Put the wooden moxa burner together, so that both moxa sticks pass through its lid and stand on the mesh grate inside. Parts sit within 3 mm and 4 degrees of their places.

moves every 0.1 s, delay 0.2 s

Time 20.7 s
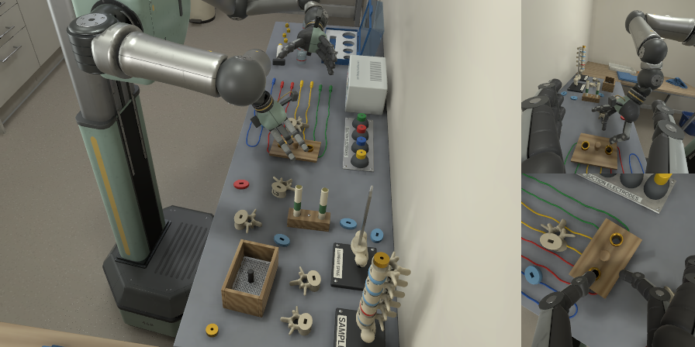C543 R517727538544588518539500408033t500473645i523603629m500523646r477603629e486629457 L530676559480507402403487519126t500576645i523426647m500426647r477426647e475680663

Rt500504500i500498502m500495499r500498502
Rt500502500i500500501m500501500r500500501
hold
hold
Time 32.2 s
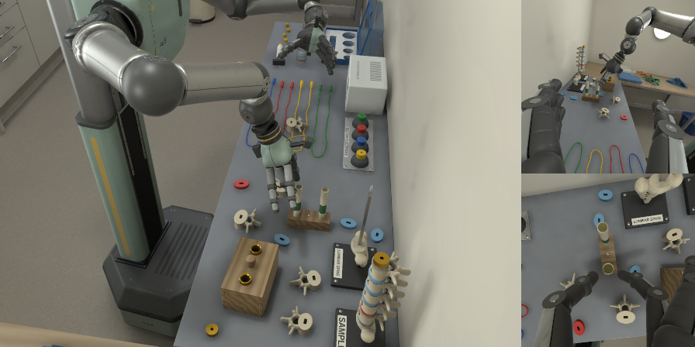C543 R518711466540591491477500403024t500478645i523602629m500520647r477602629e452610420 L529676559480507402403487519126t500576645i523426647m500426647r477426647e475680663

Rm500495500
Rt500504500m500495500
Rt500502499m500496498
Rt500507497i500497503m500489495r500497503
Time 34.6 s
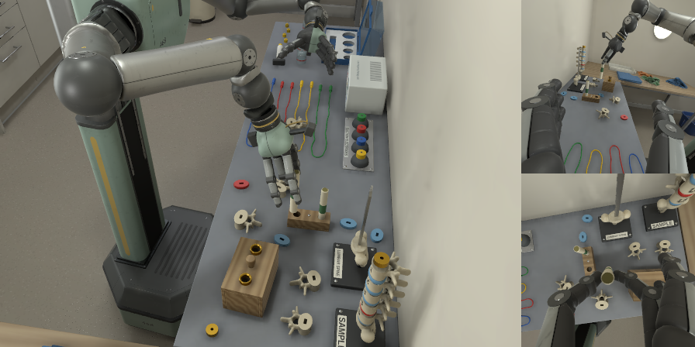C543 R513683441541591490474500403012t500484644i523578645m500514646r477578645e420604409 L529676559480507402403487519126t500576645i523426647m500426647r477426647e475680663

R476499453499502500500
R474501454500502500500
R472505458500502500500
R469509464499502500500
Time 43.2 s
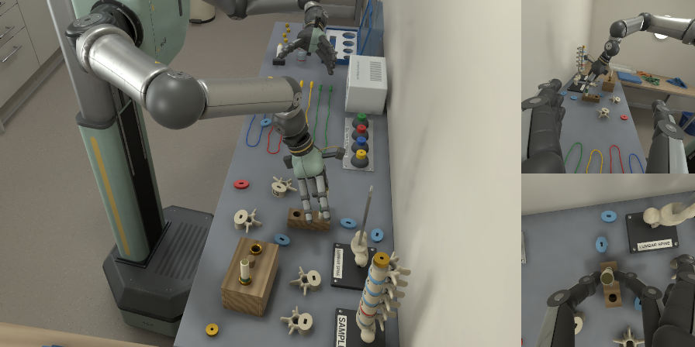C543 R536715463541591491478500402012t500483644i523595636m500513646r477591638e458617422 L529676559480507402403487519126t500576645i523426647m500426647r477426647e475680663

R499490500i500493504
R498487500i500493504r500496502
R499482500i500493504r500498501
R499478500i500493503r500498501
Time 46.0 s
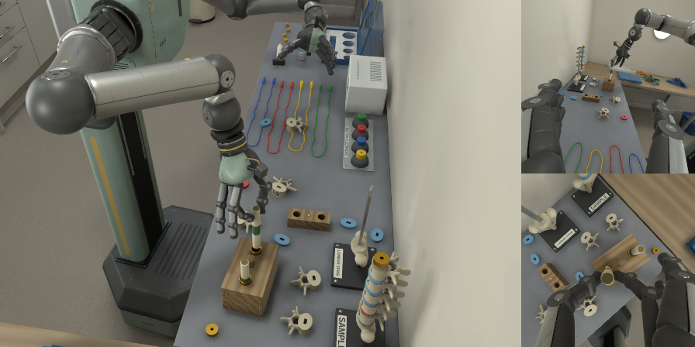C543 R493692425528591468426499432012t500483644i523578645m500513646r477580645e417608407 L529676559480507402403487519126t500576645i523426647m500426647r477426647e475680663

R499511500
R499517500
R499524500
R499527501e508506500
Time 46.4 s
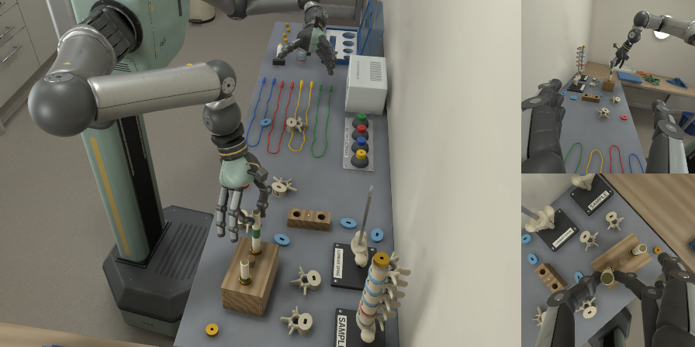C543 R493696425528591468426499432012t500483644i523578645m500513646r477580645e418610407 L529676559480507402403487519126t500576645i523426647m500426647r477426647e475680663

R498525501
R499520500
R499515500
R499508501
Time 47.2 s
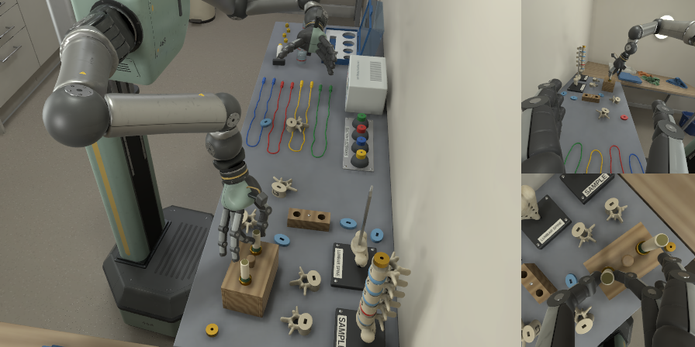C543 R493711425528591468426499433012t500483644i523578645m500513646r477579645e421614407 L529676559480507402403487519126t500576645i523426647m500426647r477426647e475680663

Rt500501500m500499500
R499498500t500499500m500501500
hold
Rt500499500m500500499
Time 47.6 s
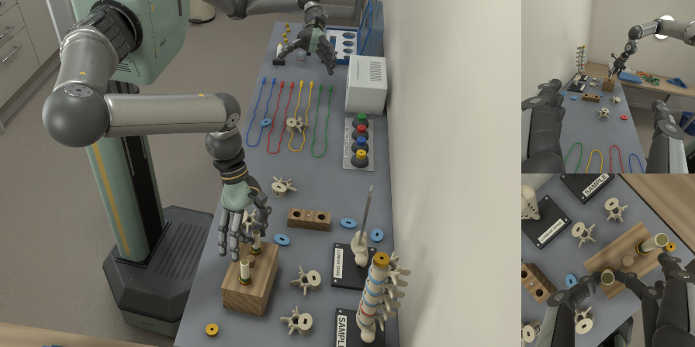C543 R493711425528591468426499432015t500483644i523578645m500515647r477579645e421614407 L529676559480507402403487519126t500576645i523426647m500426647r477426647e475680663

Rt500499500m500500499
Rt500495500i500502499m500505500r500502499
R499498501t500489500i500512494m500511500r500512493
R497492503t500487500i500517491m500513500r500516490
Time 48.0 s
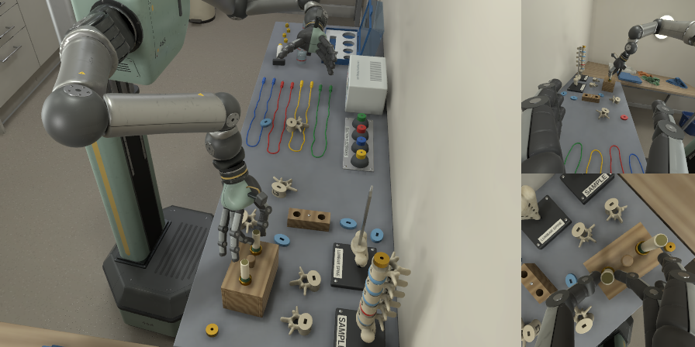C543 R493710425528591468426499432018t500481645i523578645m500517646r477580645e421614407 L529676559480507402403487519126t500576645i523426647m500426647r477426647e475680663

R494484506t500487500i500514492m500513500r500516489
R491474509i500513491r500513491
R489468512t500499500i500509493m500501500r500509493
R489464513t500498500i500507494m500502500
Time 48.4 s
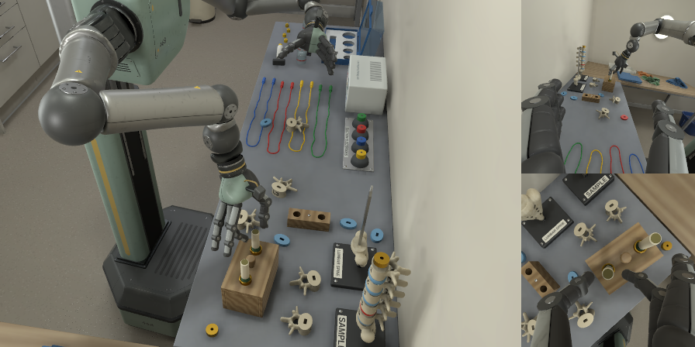C543 R491704428528591468426499432045t500467645i523595636m500531646r477597634e419612407 L529676559480507402403487519126t500576645i523426647m500426647r477426647e475680663

R489464513t500496500m500504500
R490469511t500492500i500502498m500509500e498482504
R492477508t500489500i500504496m500511500e499478506
R496487504t500488500i500504496m500512500
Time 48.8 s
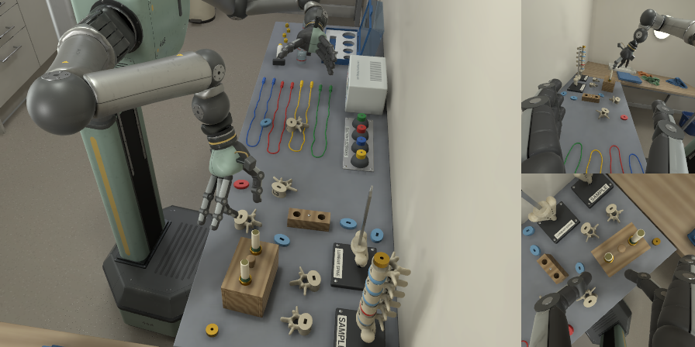C543 R486689433528591468426499432053t500464645i523599632m500535646r477602630e416606407 L529676559480507402403487519126t500576645i523426647m500426647r477426647e475680663

Rt500487500m500512500
R499500500t500487500m500512500
Rt500487500m500512500
Rt500487500m500512500
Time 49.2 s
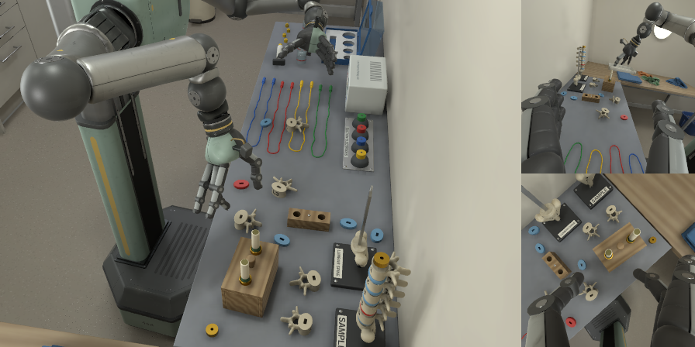C543 R485686434528591468426499432080t500451645i523599632m500549647r477602630e416603408 L529676559480507402403487519126t500576645i523426647m500426647r477426647e475680663

Rt500487500m500512500
Rt500489500m500511500
Rt500487500m500511500
Rt500491501m500511500
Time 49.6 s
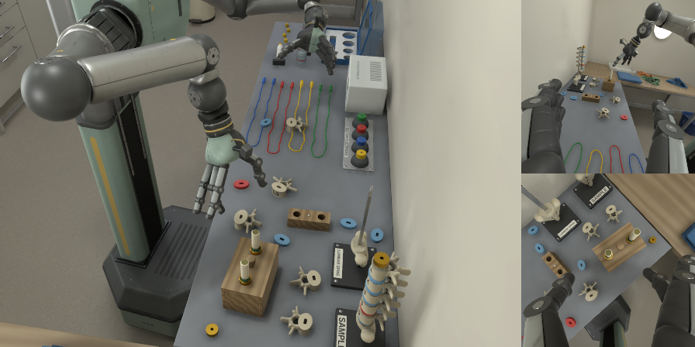C543 R485686434528591468426499432109t500437645i523599632m500563647r477602630e416603408 L529676559480507402403487519126t500576645i523426647m500426647r477426647e475680663

hold
Rt500495500
Rt500496499
hold
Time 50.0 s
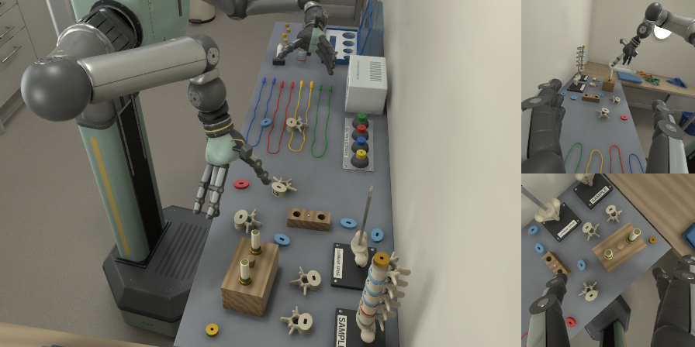C543 R485686434528591468426499432126t500427646i523599632m500574647r477602630e416603408 L529676559480507402403487519126t500576645i523426647m500426647r477426647e475680663

hold
hold
hold
hold
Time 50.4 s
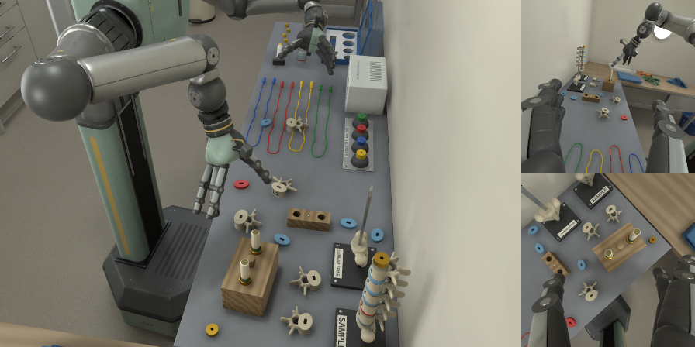C543 R485686434528591468426499432126t500425645i523599632m500574647r477602630e416603408 L529676559480507402403487519126t500576645i523426647m500426647r477426647e475680663

hold
hold
hold
hold
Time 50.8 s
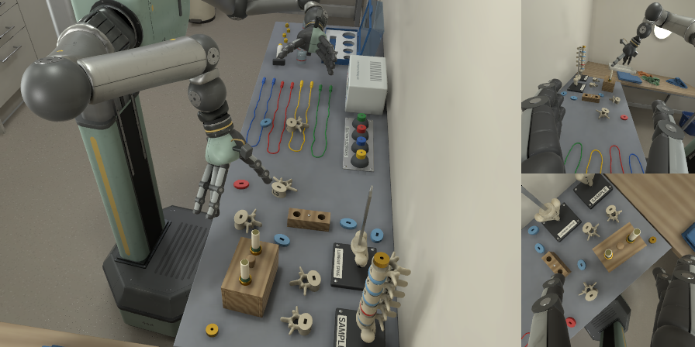C543 R485686434528591468426499432126t500424645i523599632m500574647r477602630e416603408 L529676559480507402403487519126t500576645i523426647m500426647r477426647e475680663

done
